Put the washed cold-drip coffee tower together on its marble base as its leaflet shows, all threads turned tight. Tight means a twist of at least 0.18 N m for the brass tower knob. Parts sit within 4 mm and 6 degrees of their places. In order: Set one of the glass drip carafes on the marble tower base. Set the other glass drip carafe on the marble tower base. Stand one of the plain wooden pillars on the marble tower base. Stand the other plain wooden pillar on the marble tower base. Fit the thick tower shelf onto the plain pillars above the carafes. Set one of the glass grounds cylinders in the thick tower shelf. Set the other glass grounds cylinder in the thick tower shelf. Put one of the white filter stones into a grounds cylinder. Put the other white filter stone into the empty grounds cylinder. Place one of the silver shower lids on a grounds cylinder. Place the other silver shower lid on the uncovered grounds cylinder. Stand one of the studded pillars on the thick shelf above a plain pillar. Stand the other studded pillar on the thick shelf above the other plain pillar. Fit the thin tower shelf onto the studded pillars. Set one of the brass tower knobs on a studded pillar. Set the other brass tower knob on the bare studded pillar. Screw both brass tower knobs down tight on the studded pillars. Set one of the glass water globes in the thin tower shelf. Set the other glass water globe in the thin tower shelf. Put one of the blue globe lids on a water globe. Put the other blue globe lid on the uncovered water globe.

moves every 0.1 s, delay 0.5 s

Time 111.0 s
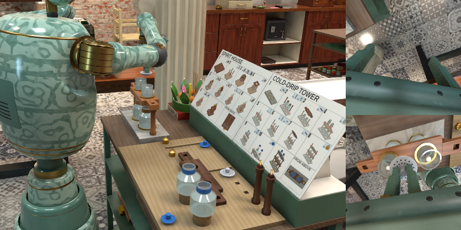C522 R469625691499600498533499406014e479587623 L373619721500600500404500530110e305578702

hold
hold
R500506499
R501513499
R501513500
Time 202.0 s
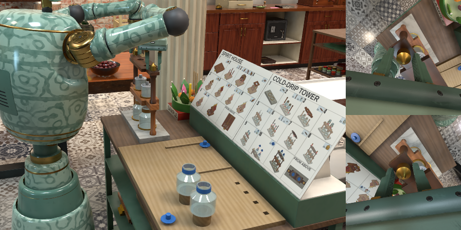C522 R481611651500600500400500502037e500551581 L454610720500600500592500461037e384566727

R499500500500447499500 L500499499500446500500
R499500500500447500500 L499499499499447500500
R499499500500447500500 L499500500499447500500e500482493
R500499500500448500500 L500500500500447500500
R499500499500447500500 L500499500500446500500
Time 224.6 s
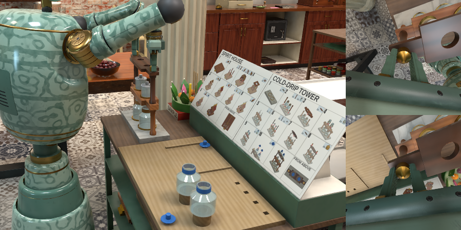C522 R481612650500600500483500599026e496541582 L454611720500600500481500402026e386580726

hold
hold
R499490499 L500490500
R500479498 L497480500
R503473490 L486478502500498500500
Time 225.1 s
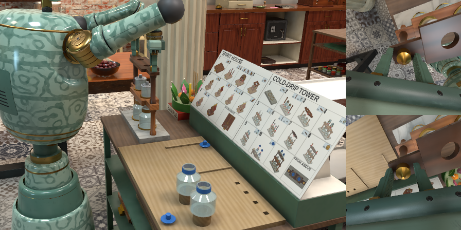C522 R481612650500600500483500599041e496541582 L454611720500600500480500402041e387580726

R506473478e498499474 L473482507500495500500e474479517
R510483464500499500500e503513461 L460491511500493500500e461483524
R515496453500498500517e504525451 L451501513500491500500e450493525
R516507450499498500500e504537449 L447506513500490500500e448501522
R516514449499498500500e500543450 L446506514499490501500
R516517450e495548451 L446507515499490501500
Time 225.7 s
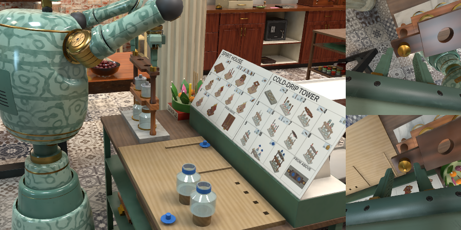C522 R482603647500600500483500599041e495538575 L451604721500600500482500402041e381572730

R517518450499498499500e489550453 L446507514500490501500
R517518449e483553457 L445507514500490501500
R516518450499498499500e478553461 L445506514499490501500
R516518450499498500500e472547463 L445507515499490501500
R516518450e467536466 L445507515500490501500
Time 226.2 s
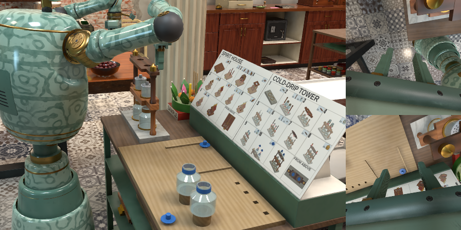C522 R488603625499600501480499598058e495553553 L427605728501600500498500400041e359571740

R517518449498499500500e464526467 L445507514500490501500
R517518449499498499500e461518470 L446507514500491501500
R517518449499498499500e462513475 L450507514500491501500
R516518449e463509478 L454505512500492501500
R517518449499499500500e467505482 L462505510500493501500
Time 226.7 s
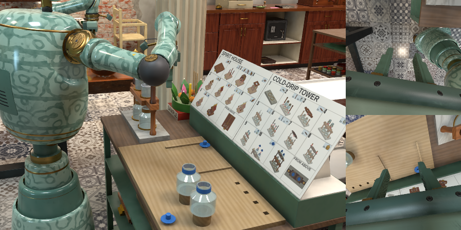C522 R496613598500600502477498597058e484581530 L398608737501600500516500401041e329574743

R518518449499498500500e471503486 L470504509500494501500
R518517448499498499500e475508491 L478503506500496501500
R517517448e478511494 L484501504500497500500
R517518449499499499500e484511497 L492500502
R517518449499498499500e490515501 L498500500
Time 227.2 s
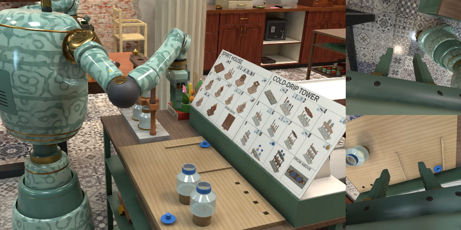C522 R503623570500600501474499597058e463592516 L371612745500600500533500405041e302575735

R518517449e494519504 L500500500
R518517449499499499500e498516505
R517517449498498499500e502511505
R516517448e507511507
R515516452499499500500e511511509
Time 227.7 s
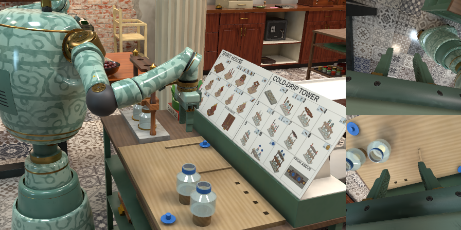C522 R511632542499600501471499596058e450597511 L360613748500600500539500408041e293575729

R514515456499499500500e515511511
R512514464498499499500
R509512472498499499500
R506512481
R504511488
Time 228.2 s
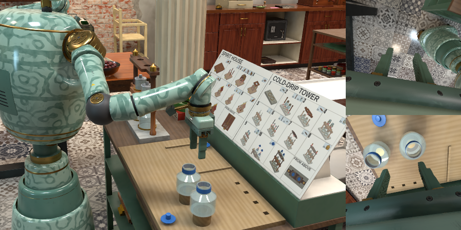C522 R520643512499600501468499595058e451605515 L360613748500600500539500408041e293575729

R502506494
hold
hold
R496501501
R493504502
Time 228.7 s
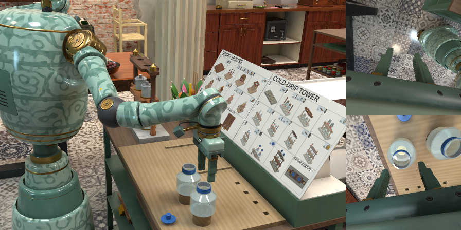C522 R524651497499600501466499594058e457608519 L360613748500600500539500408041e293575729

R494507502
R497511501e497508503
R499514500e499509505 L500500500
R500515500e500509505
R500512500
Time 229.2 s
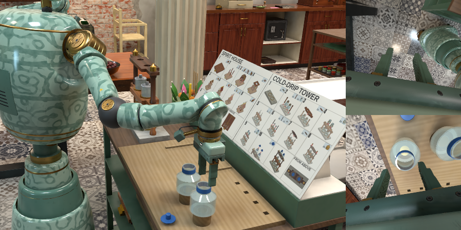C522 R524652497500600500466500594058e456609518 L360613748500600500539500408041e293575729

R500509500
hold
R500501500
hold
R500500500500500499478
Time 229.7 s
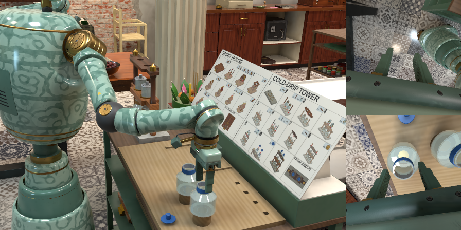C522 R522659497500600500466500594058e455613520 L360613748500600500539500408041e293576730

hold
hold
hold
R500494500
R499485500
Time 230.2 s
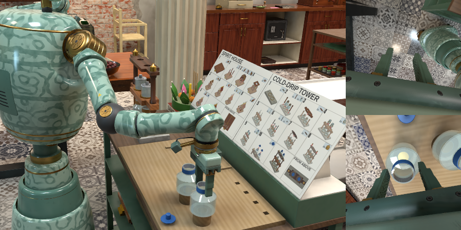C522 R522661498500600500466500594058e455614521 L360613748500600500539500408041e293575730

R499474500
R500465502e503484493
R502460510500500501500e504481493
R505459523e505477492
R506461533e504476492
R506461538e506471492
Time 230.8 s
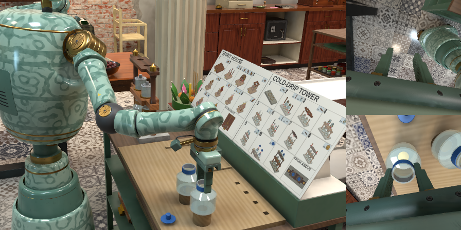C522 R522656497500600500466500594041e454611519 L360613748500600500539500408041e293575730

R504466541e506467492
R503472545e508468495
R501481550501499501500e508478499
R500491552e511486503
R500498555501500500500e514491506
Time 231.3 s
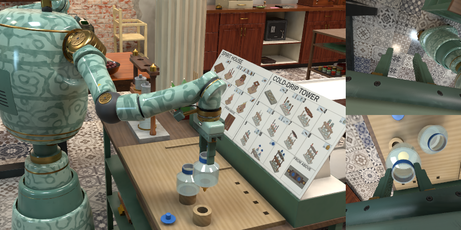C522 R525635508500600499467501594041e457599515 L360613748500600500539500408041e293575729

R499500555e515491507
R497500554e517492509
R496499554e519492511
R495499555e521490513
R493500554e522489515
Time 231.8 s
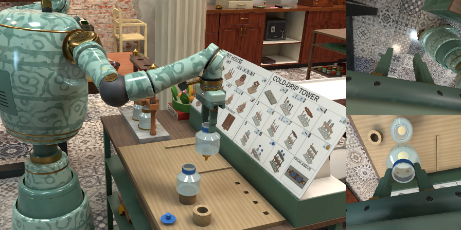C522 R527625530500600499466501594042e460589514 L360613748500600500539500408041e293575730

R491500554e523490518
R490499553
R489499553
R488499552
R486499552
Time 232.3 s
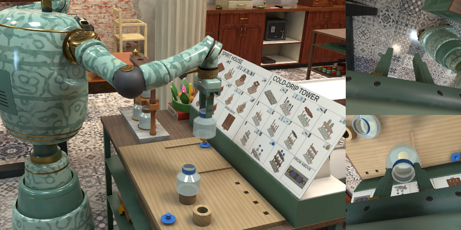C522 R528625560500600499466501594041e470584519 L360613748500600500539500408041e293575730

R485499552
R483496551
R482491550
R482483547501500501500e518485536
R483474541e514481534 Le499497500
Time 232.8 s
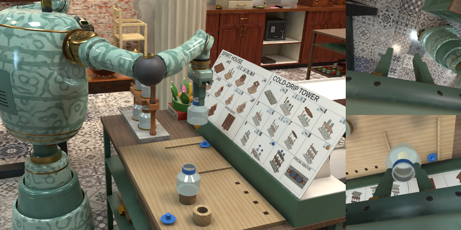C522 R523625589500600499466501594041e484577530 L360613748500600500539500408041e293575729

R483466538
R483464536
R483462535
R482462533
R481462532500500499500
